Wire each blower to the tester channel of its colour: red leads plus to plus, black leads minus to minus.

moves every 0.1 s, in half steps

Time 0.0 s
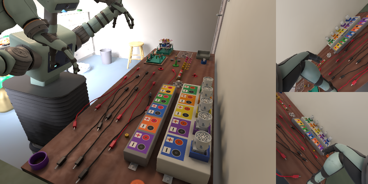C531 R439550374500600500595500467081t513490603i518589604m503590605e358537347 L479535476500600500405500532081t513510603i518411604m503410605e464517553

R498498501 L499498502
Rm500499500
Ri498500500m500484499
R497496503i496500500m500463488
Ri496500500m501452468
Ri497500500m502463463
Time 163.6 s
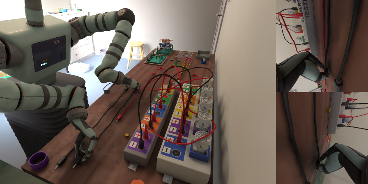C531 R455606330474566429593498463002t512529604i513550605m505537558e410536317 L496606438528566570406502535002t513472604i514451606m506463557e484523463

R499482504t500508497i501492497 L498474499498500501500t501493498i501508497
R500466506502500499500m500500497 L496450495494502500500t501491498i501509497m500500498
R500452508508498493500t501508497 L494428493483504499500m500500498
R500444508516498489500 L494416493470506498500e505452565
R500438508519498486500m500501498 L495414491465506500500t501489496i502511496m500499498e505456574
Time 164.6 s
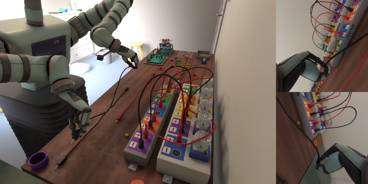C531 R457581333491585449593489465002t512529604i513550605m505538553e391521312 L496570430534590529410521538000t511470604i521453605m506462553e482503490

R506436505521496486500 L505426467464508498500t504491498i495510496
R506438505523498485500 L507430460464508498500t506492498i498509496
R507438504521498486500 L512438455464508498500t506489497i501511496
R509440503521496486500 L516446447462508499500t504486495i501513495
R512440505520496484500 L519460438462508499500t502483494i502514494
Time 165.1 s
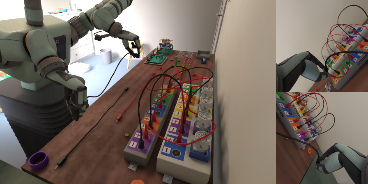C531 R460565335505594467592483466002t512529604i513550605m505538553e378516311 L499553417536593495413535535002t514472604i513452605m506462553e481502498

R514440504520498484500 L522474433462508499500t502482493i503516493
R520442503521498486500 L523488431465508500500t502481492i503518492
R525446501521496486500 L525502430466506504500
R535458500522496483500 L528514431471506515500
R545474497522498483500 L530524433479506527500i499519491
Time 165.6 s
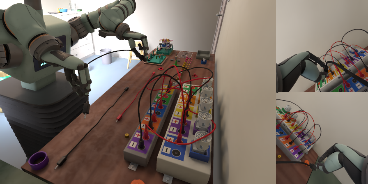C531 R466552335518597485591478464000t513532604i514547604m505538553e373515311 L505550398532589466414542528000t512470603i519452606m506462553e486512492

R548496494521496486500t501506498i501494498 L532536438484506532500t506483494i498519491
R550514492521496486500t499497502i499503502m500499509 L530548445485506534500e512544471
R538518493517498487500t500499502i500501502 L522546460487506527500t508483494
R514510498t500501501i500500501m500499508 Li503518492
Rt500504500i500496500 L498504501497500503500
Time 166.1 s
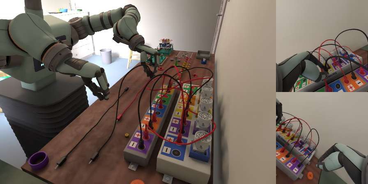C531 R478553334530595503589473462000t513533605i514546605m505537561e376517310 L512561383506589454407521529002t514472604i514452605m506462553e488521485

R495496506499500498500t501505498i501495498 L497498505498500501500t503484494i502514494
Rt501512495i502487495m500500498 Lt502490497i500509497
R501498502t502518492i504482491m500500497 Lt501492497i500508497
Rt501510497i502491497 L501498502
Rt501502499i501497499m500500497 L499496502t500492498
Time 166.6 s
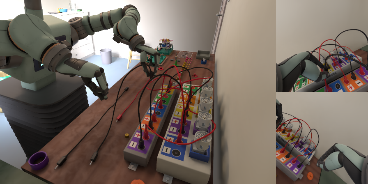C531 R478553334531595503588473462000t512536604i514543605m505536560e376518310 L512561384506588453407521528002t515472604i513452605m506462553e488521486

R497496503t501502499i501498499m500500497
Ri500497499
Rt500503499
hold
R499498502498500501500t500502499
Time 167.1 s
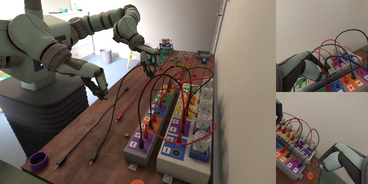C531 R478553334531595503588473462000t512535604i514544605m505536557e376518310 L512560384506588453407521528003t514472605i513452605m506462553e488521486

R493516504490500507500t500499500i500501500m500500501
R487538506477500513500t500492500i499507500m500500503
R485550506470498517500t500488500i499512500m500500505
R485550506468498518500t500488500i499512500
R485552505468500518500i499508500m500500502 Lt499491497
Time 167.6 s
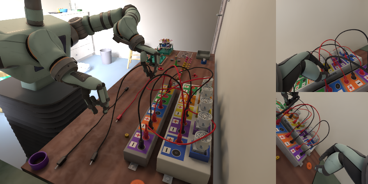C531 R474565334518596480592477469009t512524604i513555605m505536562e381519310 L512561384506588453407521528003t514472605i513452605m506462553e488521486

R485552505468500520500t500497500m500500501
R485554506468498520500
R485554506470498517500
R485554506470500517500
R487554506468500520500e558518514
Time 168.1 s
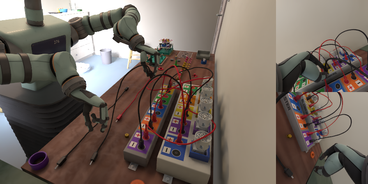C531 R470581334501588453596485475012t512522604i513557605m505536562e392524311 L512560384506588453407521528003t513472604i513452605m506462553e488521486

R487554506468498520500
R487554504468498520500
R487556504470500519500
R489554505470500517500
R488552503475500514500
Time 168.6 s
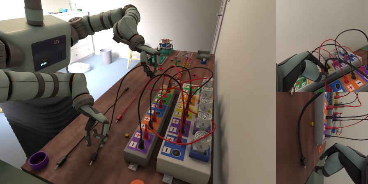C531 R467597334488570430598496479012t512522604i513557605m505536562e407532316 L512561384506588453407521528003t513472604i513452605m506462553e488521486

R488544503484500509500
R490526503491500505500
hold
hold
hold
